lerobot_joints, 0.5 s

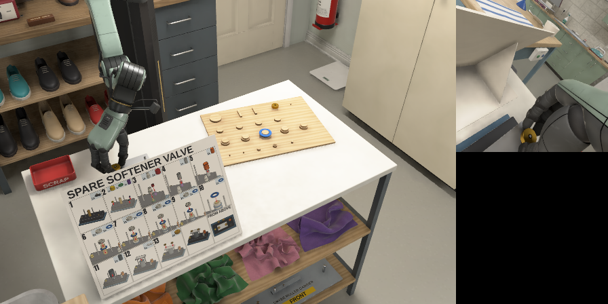R joints -34 33 90 -32 -101 48, 666 273 154, 0 0 -100, 89 -45 0, 22, tips 20 35 149, 31 75 150, 8 76 150, -13 48 80. Torso joints 631. Base. Camera 1535 792 1042, -73 -16 -66, -20 98 -1
{"j1.pos": -33.6, "j2.pos": 33.4, "j3.pos": 90.2, "j4.pos": -32.2, "j5.pos": -101.3, "j6.pos": 47.7, "grip.pos": 19, "thumb_x.pos": 19.8, "thumb_y.pos": 35.0, "thumb_z.pos": 148.8, "index_x.pos": 31.0, "index_y.pos": 75.3, "index_z.pos": 150.2, "middle_x.pos": 7.9, "middle_y.pos": 76.0, "middle_z.pos": 150.1, "ring_x.pos": -13.4, "ring_y.pos": 48.2, "ring_z.pos": 79.5, "t1.pos": 630.7, "forward.pos": 0.0, "left.pos": 0.0, "turn_left.pos": 0.0}

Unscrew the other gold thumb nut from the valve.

{"j1.pos": -23.9, "j2.pos": 28.7, "j3.pos": 98.9, "j4.pos": -2.2, "j5.pos": -91.0, "j6.pos": 3.0, "grip.pos": 3, "thumb_x.pos": 21.4, "thumb_y.pos": 54.8, "thumb_z.pos": 142.5, "index_x.pos": 29.6, "index_y.pos": 66.6, "index_z.pos": 146.5, "middle_x.pos": 8.1, "middle_y.pos": 65.3, "middle_z.pos": 145.8, "ring_x.pos": -13.4, "ring_y.pos": 48.4, "ring_z.pos": 73.0, "t1.pos": 630.8, "forward.pos": 0.0, "left.pos": 0.0, "turn_left.pos": 0.0}
